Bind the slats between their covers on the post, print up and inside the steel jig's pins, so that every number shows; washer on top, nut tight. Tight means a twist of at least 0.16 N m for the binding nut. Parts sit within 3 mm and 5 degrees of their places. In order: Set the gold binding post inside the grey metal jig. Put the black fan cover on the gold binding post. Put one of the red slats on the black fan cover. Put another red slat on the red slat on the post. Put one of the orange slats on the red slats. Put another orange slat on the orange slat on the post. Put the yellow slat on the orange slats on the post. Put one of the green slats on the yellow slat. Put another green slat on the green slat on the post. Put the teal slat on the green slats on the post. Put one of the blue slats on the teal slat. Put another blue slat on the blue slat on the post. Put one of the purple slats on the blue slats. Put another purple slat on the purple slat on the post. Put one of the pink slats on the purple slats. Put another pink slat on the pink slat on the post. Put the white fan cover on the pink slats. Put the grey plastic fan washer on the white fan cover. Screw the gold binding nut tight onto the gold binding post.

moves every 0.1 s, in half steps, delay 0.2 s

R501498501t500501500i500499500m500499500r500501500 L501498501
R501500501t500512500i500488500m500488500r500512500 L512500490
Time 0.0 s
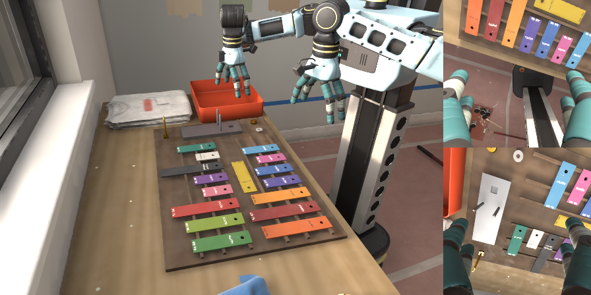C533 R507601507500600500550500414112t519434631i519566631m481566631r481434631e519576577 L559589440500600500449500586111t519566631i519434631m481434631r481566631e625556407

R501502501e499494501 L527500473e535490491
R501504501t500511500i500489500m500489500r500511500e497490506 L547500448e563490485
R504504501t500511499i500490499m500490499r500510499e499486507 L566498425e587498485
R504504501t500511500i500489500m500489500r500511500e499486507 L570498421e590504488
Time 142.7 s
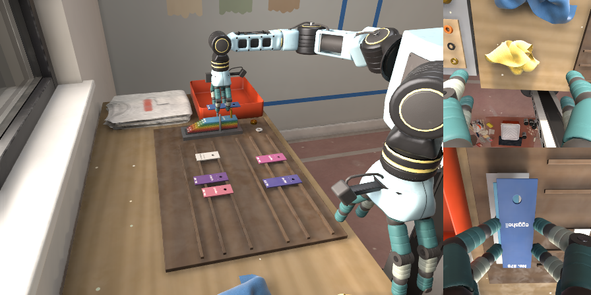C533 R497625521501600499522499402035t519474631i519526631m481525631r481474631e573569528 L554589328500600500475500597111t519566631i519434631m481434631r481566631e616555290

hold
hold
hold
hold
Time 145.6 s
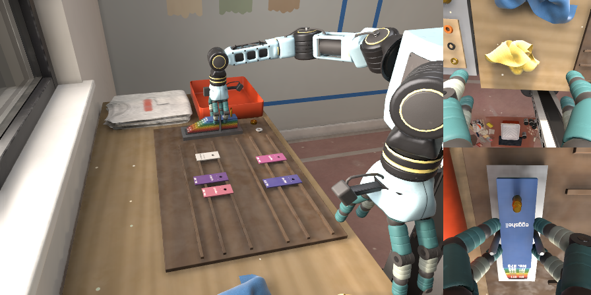C533 R495638523500600500523500403036t519474630i519526631m481526631r481473631e571572527 L554589328500600500475500597111t519566631i519434631m481434631r481566631e616555290

hold
R501494499m500502500
R501474499t500499500i500501500
R503450497
R509420487i500501500m500501500
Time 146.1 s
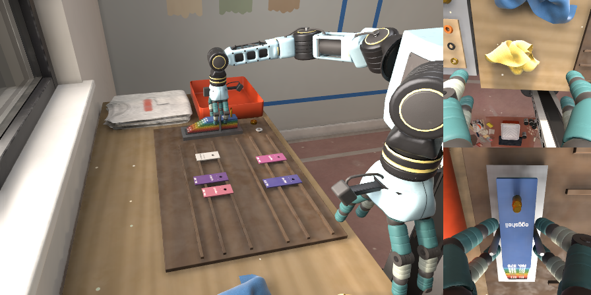C533 R495638523500600500523500403042t519471630i519529631m481529631r481470631e571573527 L554589328500600500475500597111t519566631i519434631m481434631r481566631e616555290

R520404469
R537418439
R554450408
R565482388
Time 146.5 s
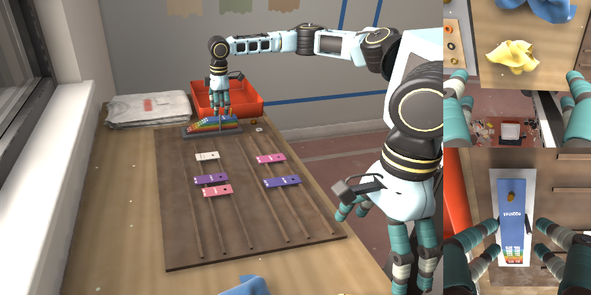C533 R497626520500600500523500403044t519470630i519530631m481530631r481470631e573570528 L554589328500600500475500597111t519566631i519434631m481434631r481566631e616555290

R571502378499502499500
R571510375
R572514374
R574514375
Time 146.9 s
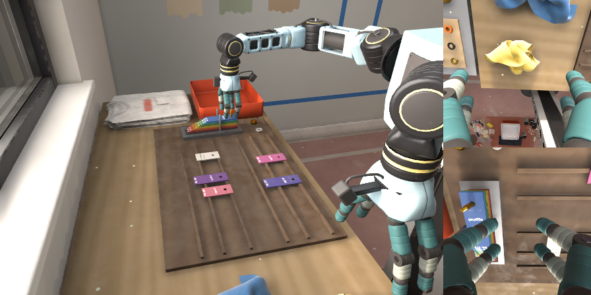C533 R506623503499600501522501402044t519470630i519530631m481530631r481470631e577567531 L554589328500600500475500597111t519566631i519434631m481434631r481566631e616555290

R574516375
R574516375
R572516374
R572516374e459530473
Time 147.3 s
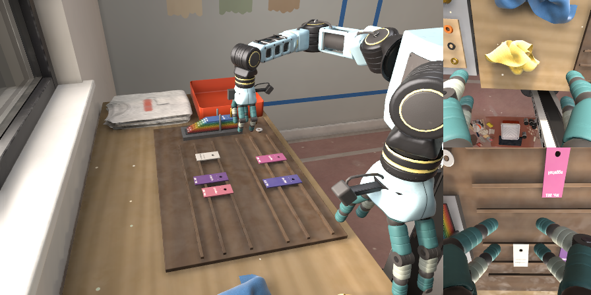C533 R517625483499600501522501402044t519470630i519530631m481530631r481470631e577567531 L554589328500600500475500597111t519566631i519434631m481434631r481566631e616555290

R572520374
R571526375
R568536381
R563554393
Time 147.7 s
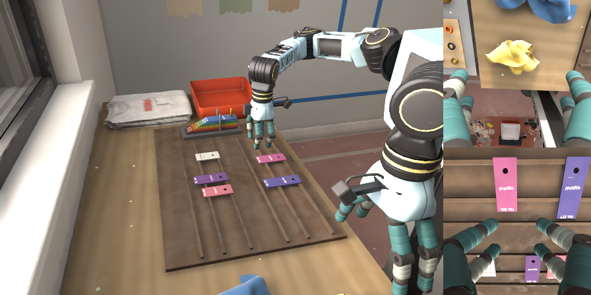C533 R528628462499600501522501402044t519470630i519530631m481530631r481470631e571572527 L554589328500600500475500597111t519566631i519434631m481434631r481566631e616555290

R555570407
R541572435
R524564462
R512542484
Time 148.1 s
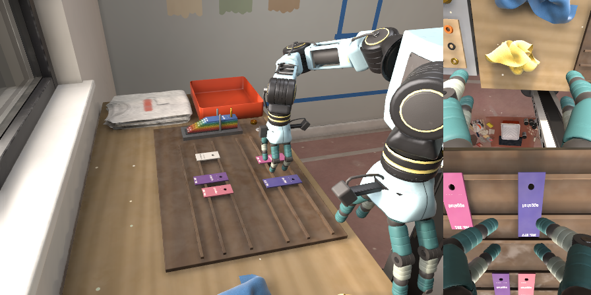C533 R538637445500600501522501402044t519470630i519530631m481530631r481470631e563581518 L554589328500600500475500597111t519566631i519434631m481434631r481566631e616555290

hold
hold
hold
hold
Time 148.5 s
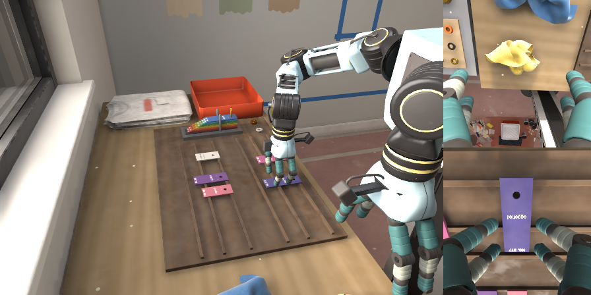C533 R540644441500600500522500402044t519470630i519530631m481530631r481470631e562586514 L554589328500600500475500597111t519566631i519434631m481434631r481566631e616555290

hold
hold
hold
R500500503500502500500
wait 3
R503510500
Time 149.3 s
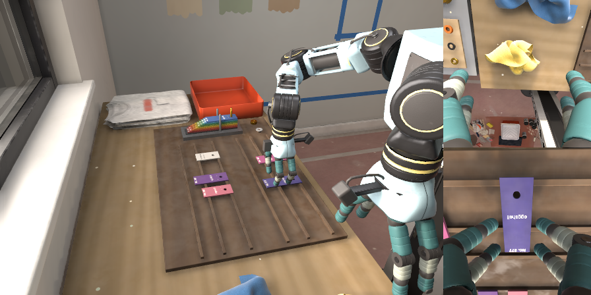C533 R540644442500600500521500402044t519470630i519530631m481530631r481470631e562586515 L554589328500600500475500597111t519566631i519434631m481434631r481566631e616555290

R503522500
R503530500
R503528503
R503520503
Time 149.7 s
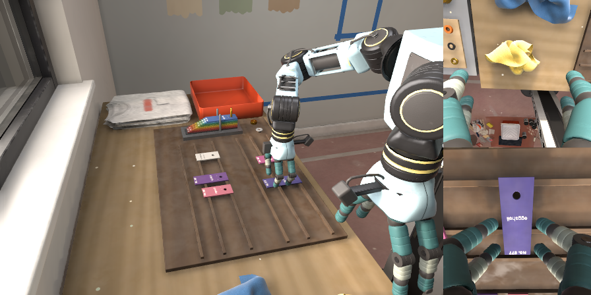C533 R540646442500600500521500402044t519470630i519530631m481530631r481470631e562587515 L554589328500600500475500597111t519566631i519434631m481434631r481566631e616555290

hold
hold
hold
hold
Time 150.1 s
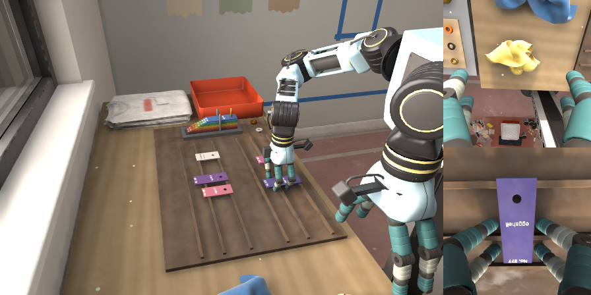C533 R540650442500600500521500402044t519470630i519530631m481530631r481470631e563588514 L554589328500600500475500597111t519566631i519434631m481434631r481566631e616555290

Rt500504500i500496500m500495500r500504500
hold
Rt500504500i500496500r500504500
Rt500504500i500496500m500499500r500504500
Rt500501500i500497500m500497500r500503500
Rt500504499i500492498m500491498r500508498
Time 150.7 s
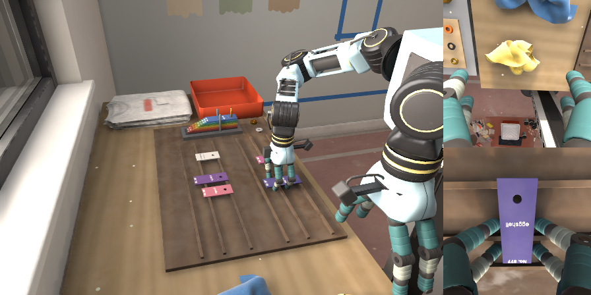C533 R540650442500600500521500402037t519474631i519527631m481527631r481473631e563588514 L554589328500600500475500597111t519566631i519434631m481434631r481566631e616555290

Rt500507499i500487497m500486497r500513497
Rt500508498m500486496
R501486501
R501464501
R499434504m500488497
R495404509
R486390528
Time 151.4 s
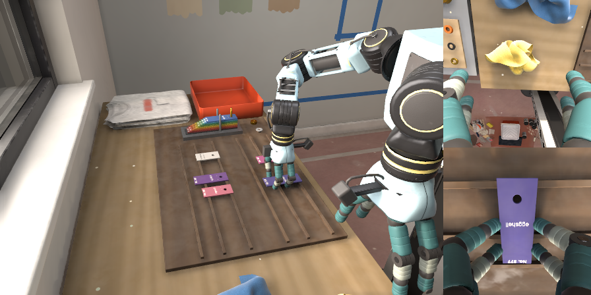C533 R540648442500600500521500402035t519475631i519526631m481525631r481474631e563587515 L554589328500600500475500597111t519566631i519434631m481434631r481566631e616555290

R473390554
R458410581
R448434601
R440458613
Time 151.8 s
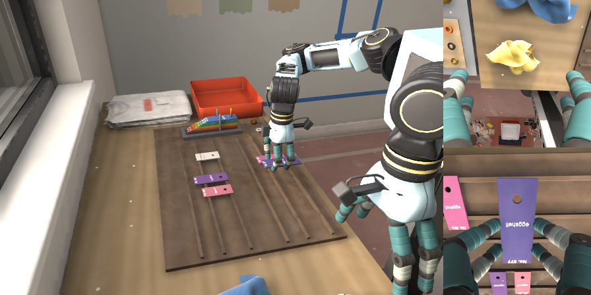C533 R538632445500600500521500402035t519475631i519526631m481525631r481474631e563581518 L554589328500600500475500597111t519566631i519434631m481434631r481566631e616555290

R436476620
R433488623
R435496625
R435498625
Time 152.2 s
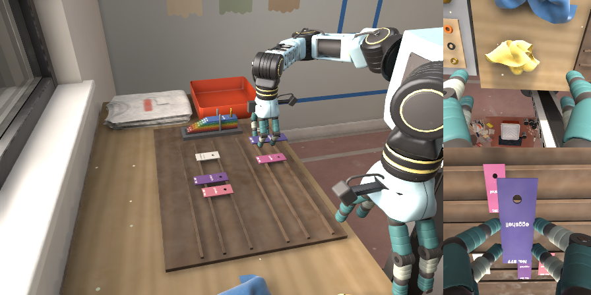C533 R528623463500600500521500402035t519475631i519526631m481525631r481474631e571572526 L554589328500600500475500597111t519566631i519434631m481434631r481566631e616555290

R435500625
R435498625
R433498623
R433498623
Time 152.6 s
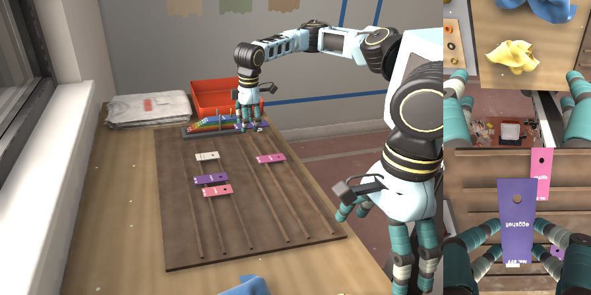C533 R517623483501600499521499402035t519475631i519526631m481525631r481474631e577567531 L554589328500600500475500597111t519566631i519434631m481434631r481566631e616555290

R433500623
R436502623
R437506619
R446514603e468512482
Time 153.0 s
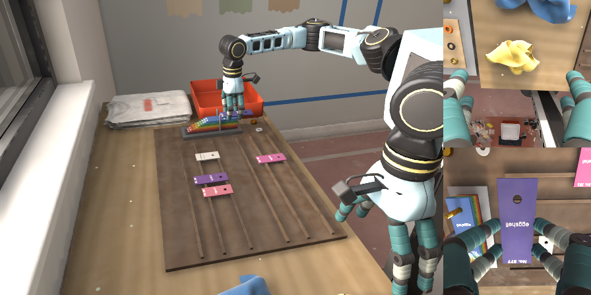C533 R506623503501600499521499402035t519475631i519526631m481525631r481474631e577567531 L554589328500600500475500597111t519566631i519434631m481434631r481566631e616555290

R462526574
R478526542
R491518519
hold
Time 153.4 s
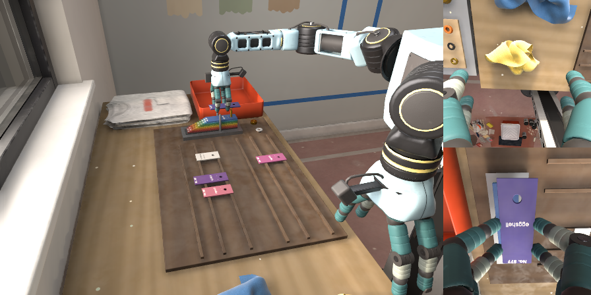C533 R497625521501600499521499402035t519475631i519526631m481525631r481474631e573569528 L554589328500600500475500597111t519566631i519434631m481434631r481566631e616555290

hold
hold
hold
hold
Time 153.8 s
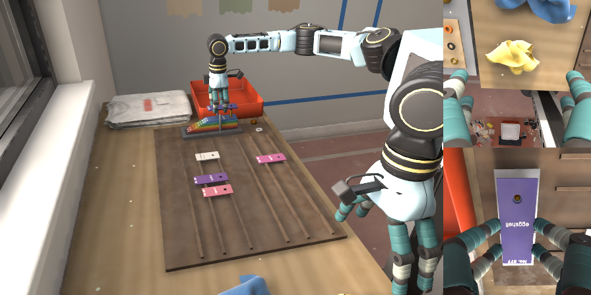C533 R495627523500600500521500402035t519475631i519526631m481525631r481474631e572570528 L554589328500600500475500597111t519566631i519434631m481434631r481566631e616555290

hold
R503498497
hold
R503498497
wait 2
R501500499500498500500
R501504499500496500500
R501514499
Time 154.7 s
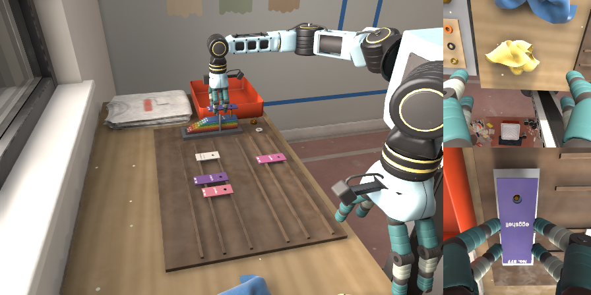C533 R495627523500600500521500402035t519475631i519526631m481525631r481474631e572570528 L554589328500600500475500597111t519566631i519434631m481434631r481566631e616555290

R501522499
R501532499
R503536500
R503538500
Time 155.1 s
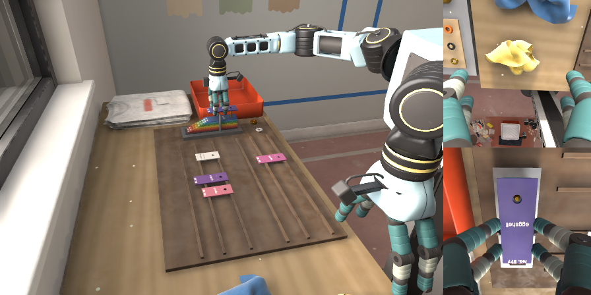C533 R495630523500600500523500403035t519475631i519526631m481525631r481474631e572570527 L554589328500600500475500597111t519566631i519434631m481434631r481566631e616555290

R504536498
R504526498
hold
hold
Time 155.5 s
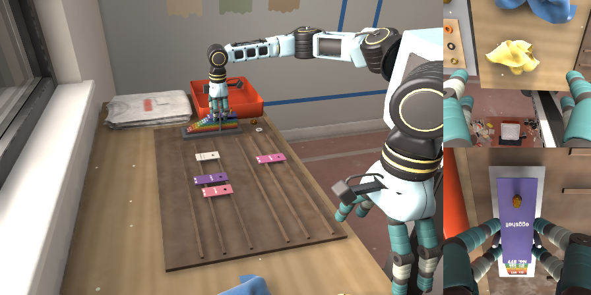C533 R495636523500600500523500403035t519475631i519526631m481525631r481474631e571572527 L554589328500600500475500597111t519566631i519434631m481434631r481566631e616555290

hold
R501500499t500505499i500491498m500491498r500510498
Rt500502499i500497499m500497499r500503499
Rt500499500i500501500m500501500r500499500
Rt500497500i500503500m500503500r500497500
Rt500497500i500503500m500503500r500497500
hold
R503494500m500502500
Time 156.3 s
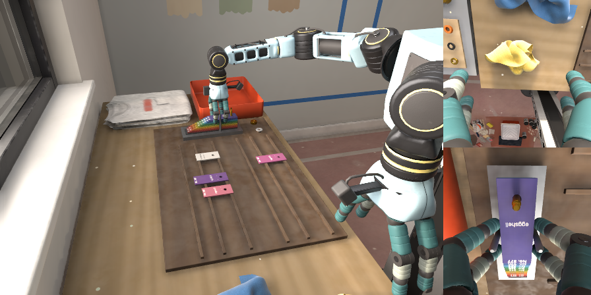C533 R495637523500600500523500403039t519473630i519527631m481527631r481472631e571572527 L554589328500600500475500597111t519566631i519434631m481434631r481566631e616555290

R503476500i500501500r500499500
R503452497t500499500
R499424483i500501500m500501500
R498408463
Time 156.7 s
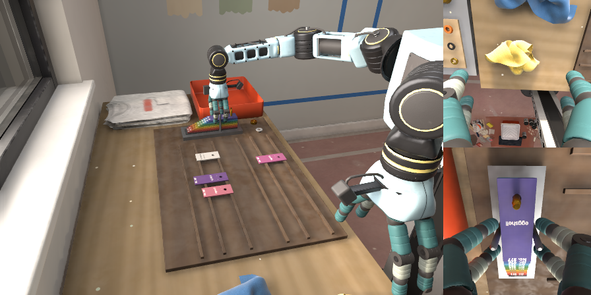C533 R495636523500600500523500403043t519471630i519529631m481529631r481470631e571572527 L554589328500600500475500597111t519566631i519434631m481434631r481566631e616555290

R494426429
R491456397
R488488375
R486506365
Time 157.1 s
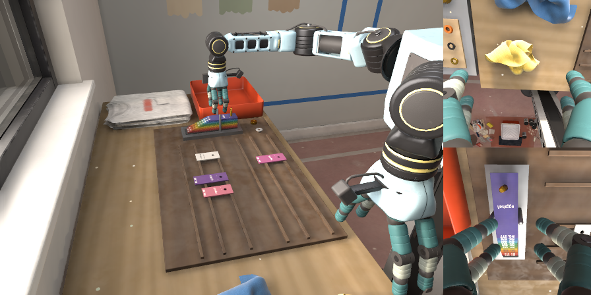C533 R494623516500600500523500403044t519470630i519530631m481530631r481470631e571570527 L554589328500600500475500597111t519566631i519434631m481434631r481566631e616555290

R486512365
R487514363499502501500
R488516365
R487518363e448522439
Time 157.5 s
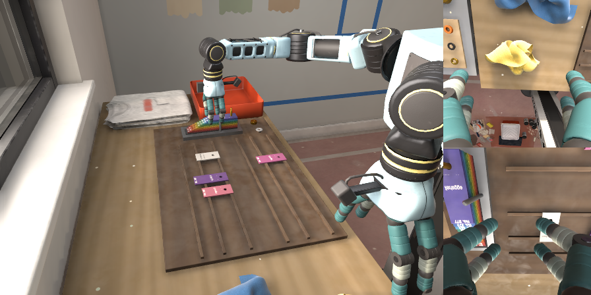C533 R491624495500600501523501403044t519470630i519530631m481530631r481470631e564573522 L554589328500600500475500597111t519566631i519434631m481434631r481566631e616555290

R486518365e446518432
R486520365
R486528368
R487538372
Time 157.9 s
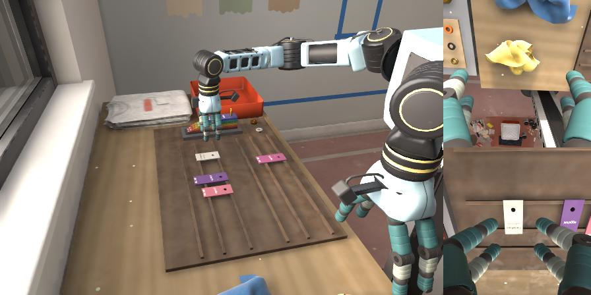C533 R489627472500600500522500402044t519470630i519530631m481530631r481470631e556577512 L554589328500600500475500597111t519566631i519434631m481434631r481566631e616555290

R489556384
R493572401
R496572431
R500564462
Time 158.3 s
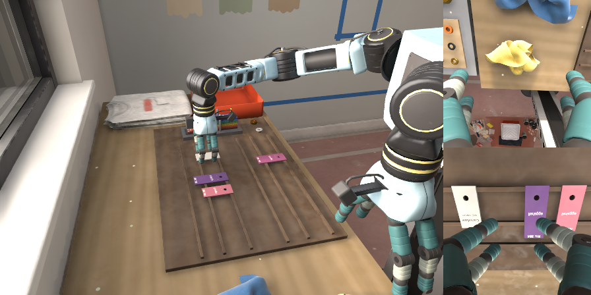C533 R486634452500600500521500402044t519470630i519530631m481530631r481470631e549581499 L554589328500600500475500597111t519566631i519434631m481434631r481566631e616555290

R501542484
hold
hold
hold
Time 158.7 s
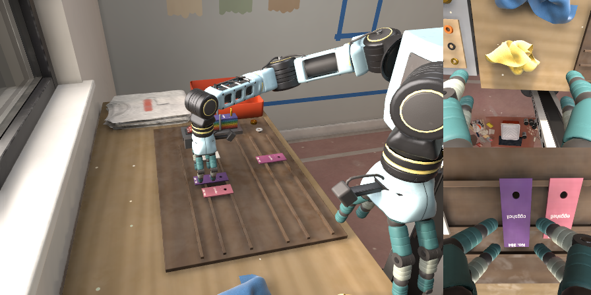C533 R486644445500600500522500402044t519470630i519530631m481530631r481470631e547585491 L554589328500600500475500597111t519566631i519434631m481434631r481566631e616555289

hold
hold
hold
R503498503
R502498504
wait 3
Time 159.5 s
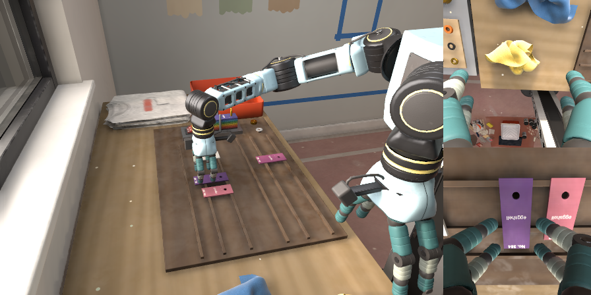C533 R486644445499600500522500402044t519470630i519530631m481530631r481470631e547586492 L554589328500600500475500597111t519566631i519434631m481434631r481566631e616555289

R501510501
R501522501
R504530501
R501528501
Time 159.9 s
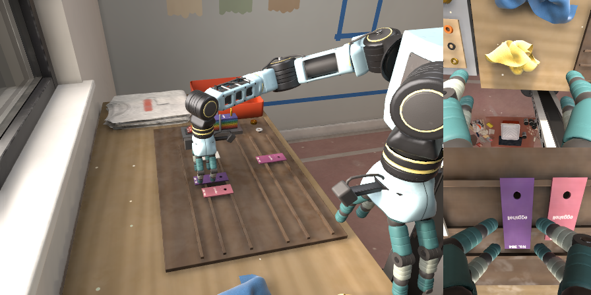C533 R485645445500600500522500402044t519470630i519530631m481530631r481470631e547586492 L554589328500600500475500597111t519566631i519434631m481434631r481566631e616555289

R501520501
hold
hold
hold
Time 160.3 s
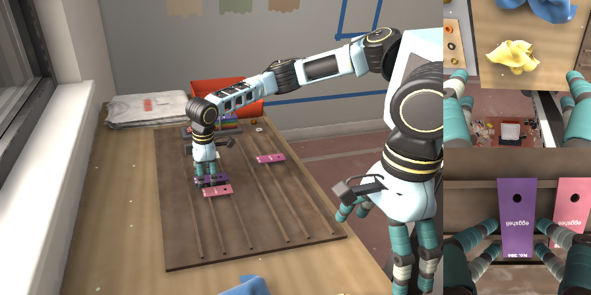C533 R485649445500600500522500402044t519470630i519530631m481530631r481470631e547588491 L554589328500600500475500597111t519566631i519434631m481434631r481566631e616555289

hold
Rt500504500i500496500m500495500r500505500
hold
Rt500504500i500496500
Rt500504500i500496500m500501500r500499500
Rt500501501i500498500m500497500r500503500
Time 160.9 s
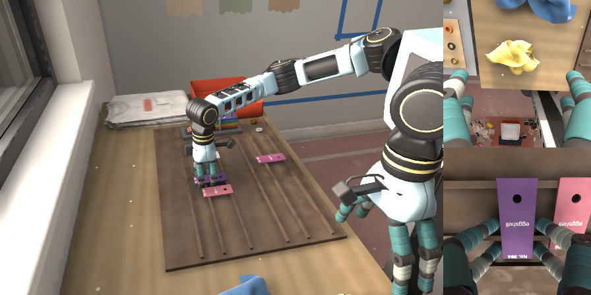C533 R485650445500600500522500402039t519472630i519528631m481527631r481473631e547588491 L554589328500600500475500597111t519566631i519434631m481434631r481566631e616555289

Rt500504499i500492498m500491498r500509498
Rt500507498i500487497m500486497r500514497
Rt500508498i500487497
R503486500r500513496
R503466500
R503436506
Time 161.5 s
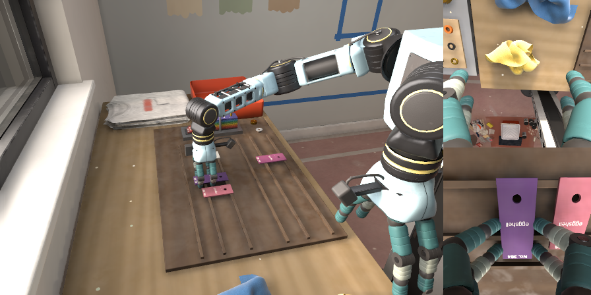C533 R485650445500600500522500402035t519474631i519526631m481526631r481474631e547588491 L554589328500600500475500597111t519566631i519434631m481434631r481566631e616555289

R503406511
R506390529
R508390556
R512408587e514456562
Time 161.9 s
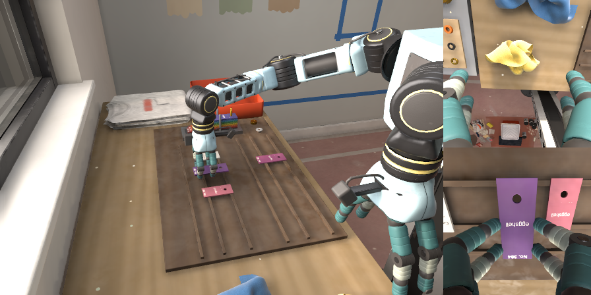C533 R485639446499600500522500402035t519475631i519526631m481526631r481475631e547585493 L554589328500600500475500597111t519566631i519434631m481434631r481566631e616555289

R516432610e527462574
R518456625
R519476634500500497500
R520488638
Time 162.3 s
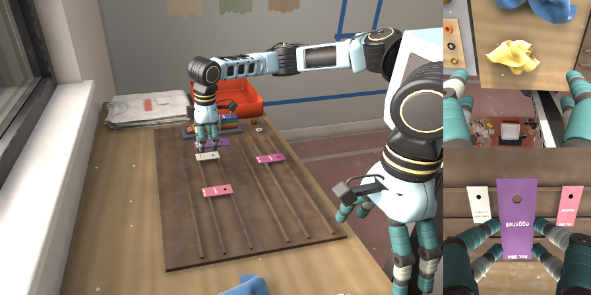C533 R487625460499600500522500402035t519475631i519526631m481526631r481475631e549579502 L554589328500600500475500597111t519566631i519434631m481434631r481566631e617555289

R520494638
R521496636
R519498637
R519498637
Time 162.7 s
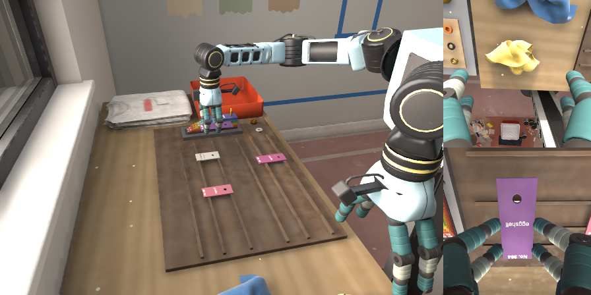C533 R490623482500600499522500402035t519475631i519526631m481526631r481475631e558575515 L554589328500600500475500597111t519566631i519434631m481434631r481566631e616555289

R519498637
R520500635
R520506632
R516514613
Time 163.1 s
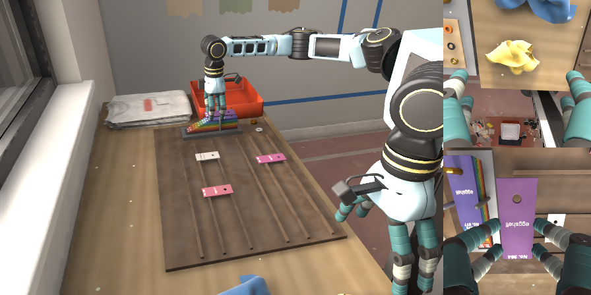C533 R493623501500600499522499402035t519475631i519526631m481526631r481475631e566572523 L554589328500600500475500597111t519566631i519434631m481434631r481566631e616555290

R513524580
R508524545
R505518521
hold
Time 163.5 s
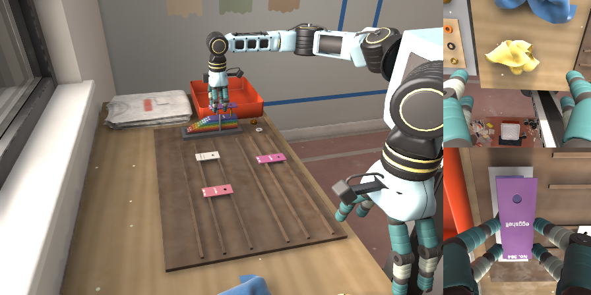C533 R495626522500600499522499402035t519475631i519526631m481526631r481475631e572570527 L554589328500600500475500597111t519566631i519434631m481434631r481566631e616555290

hold
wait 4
R501498496
hold
hold
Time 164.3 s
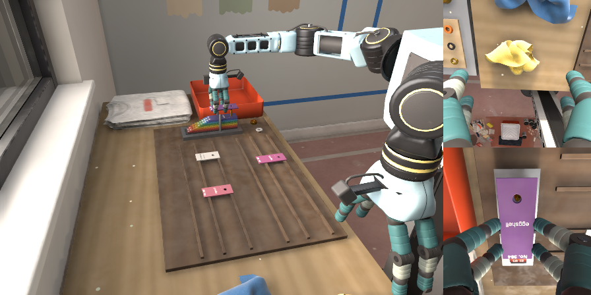C533 R495627523500600500522500402035t519475631i519526631m481526631r481475631e572570528 L554589328500600500475500597111t519566631i519434631m481434631r481566631e616555290

R504498498
hold
hold
hold
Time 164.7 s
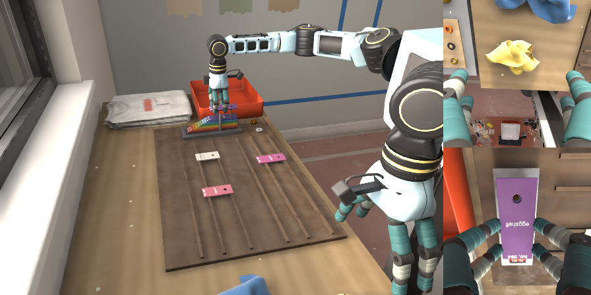C533 R495627523500600500522500402035t519475631i519526631m481526631r481475631e572570528 L554589328500600500475500597111t519566631i519434631m481434631r481566631e616555290

R501500499
R500504500
R500512500
R503522500
R503530500
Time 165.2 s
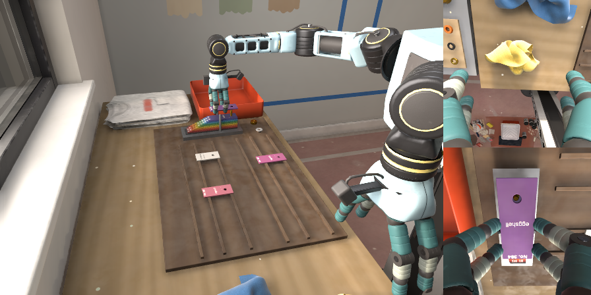C533 R495628523500600500522500402035t519475631i519526631m481526631r481475631e572570528 L554589328500600500475500597111t519566631i519434631m481434631r481566631e616555290

R503532500
R503534500
R501532499
R501522499
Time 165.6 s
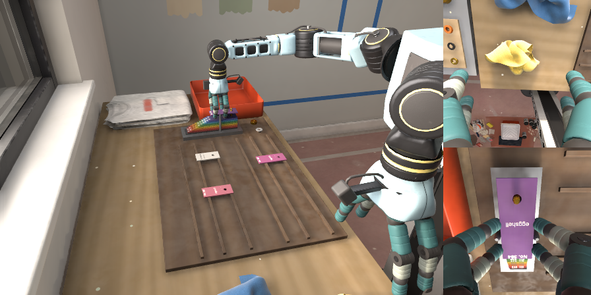C533 R495633523500600500522500402035t519475631i519526631m481526631r481475631e572571527 L554589328500600500475500597111t519566631i519434631m481434631r481566631e616555290

R501510499
hold
hold
Rt500505499i500491498m500490498r500509498
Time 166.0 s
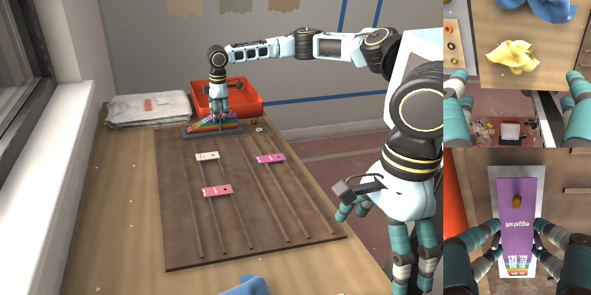C533 R495636523500600500522500402035t519475631i519526631m481526631r481475631e571573527 L554589328500600500475500597111t519566631i519434631m481434631r481566631e616555290

Rt500502499i500497499m500497499r500503499
Rt500499500i500501500m500501500r500499500
Rt500497500i500503500m500503500r500497500
R503500500t500497500i500503500m500503500r500497500
hold
R503496500m500502500
R503478500t500499500i500501500r500499500
R504456496r500499500
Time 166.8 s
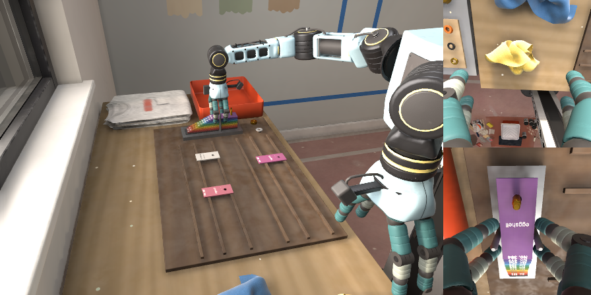C533 R495637523500600500522500402042t519471630i519529631m481529631r481471631e572573527 L554589328500600500475500597111t519566631i519434631m481434631r481566631e616555290

R511428485
R524414471
R543430444
R563460419
